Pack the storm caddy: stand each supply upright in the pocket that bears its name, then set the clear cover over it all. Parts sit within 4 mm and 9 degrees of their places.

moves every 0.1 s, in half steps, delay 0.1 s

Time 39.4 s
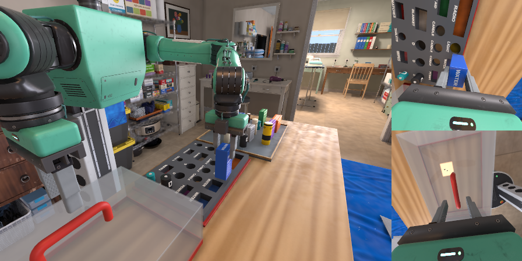C522 R451554305500600500415500553046e360496286 L517574369500600501587500451037e526505459

L438510432e462516427
L452512447498502501500e466514441
L469512466498502501500
L484512483
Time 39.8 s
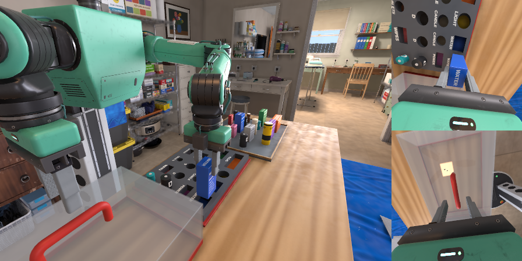C522 R451554305500600501415500553046e360496285 L505577354501600500586500448037e519507446

hold
L498500501500502500500
hold
hold
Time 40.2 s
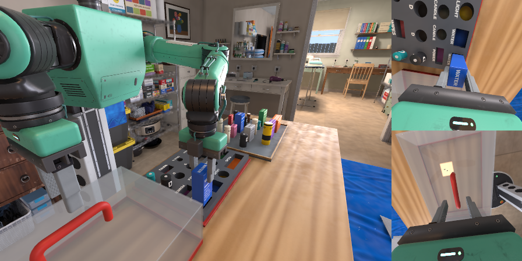C522 R451554306500600500415500553046e360496285 L504578353501600500585499447037e518508445

hold
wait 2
L497498503
L497502503498498501500
L498504505
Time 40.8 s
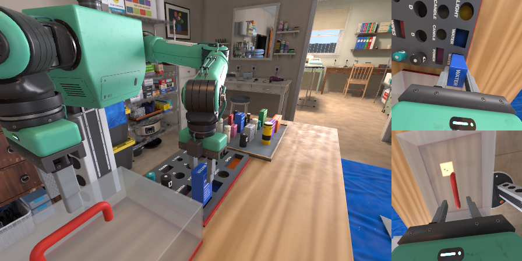C522 R451554305500600501415500553046e360496286 L503579353501600500585499448037e518509445

L498506505
L499508503
L499508503
L499508503
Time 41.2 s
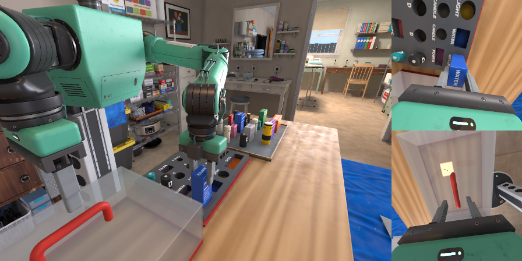C522 R451554305500600501415500553046e360496286 L503581353500600500585499448037e518510445

L499508503
L499508503
L499508503
L497508503
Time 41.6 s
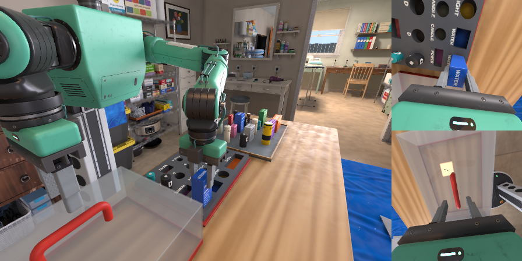C522 R451554305500600501415500553046e360496286 L504584353500600499585499448037e518512445

L497508503
L499506503
L499502503
hold
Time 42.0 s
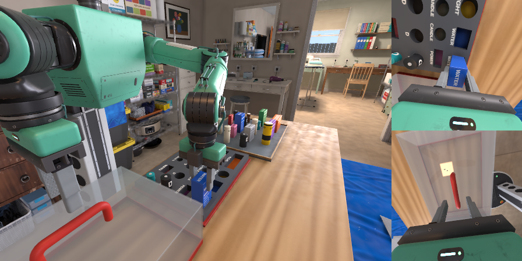C522 R451554306500600501415500553046e360496286 L503585353500600500585499448037e517513445

hold
L499498503
hold
hold
hold
L499496503
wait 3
L499498503500500500510
L499498503500500500509
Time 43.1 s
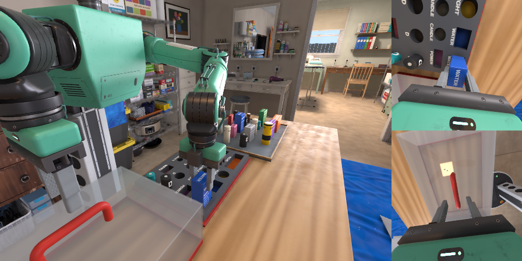C522 R451554305500600501415500553046e360496286 L503585353500600499585499448037e517513445

hold
hold
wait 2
L499488503
L500476504
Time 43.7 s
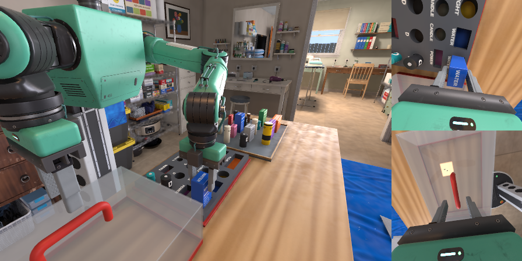C522 R451554305500600501415500553046e360496286 L503585353500600500585500448046e517512445

L505458511
L515444524
L535442548
L552450571499502498500e538466564
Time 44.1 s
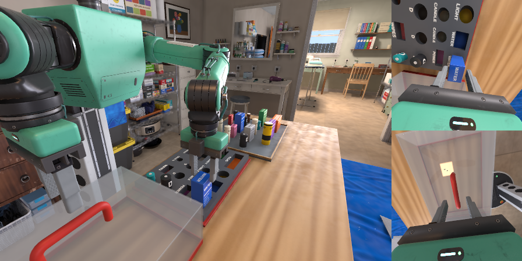C522 R451554305500600501415500553046e360496285 L506575357500600499585499448046e522507452

L562464584e539474581
L564474587500502500500e535486585
L564484587e528490582
L564488587501502502494e524488581
